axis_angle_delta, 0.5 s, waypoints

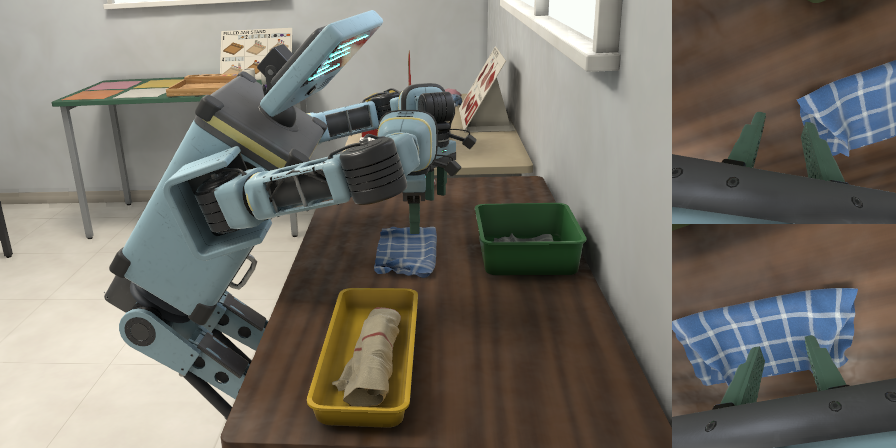R 445 -61 86, 0 5 -100, 0 -100 -5, 46. L 492 135 90, -1 -4 -100, -56 -83 4, 40. Base. Camera 474 -1522 645, -13 93 -35, 99 12 -6

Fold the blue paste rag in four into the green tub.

right position: -3.5 1.8 0.0; rotation: -0.99 0.05 0.12 2.3
left position: 0.1 2.1 0.3; rotation: 0.06 -0.03 -1.00 32.1
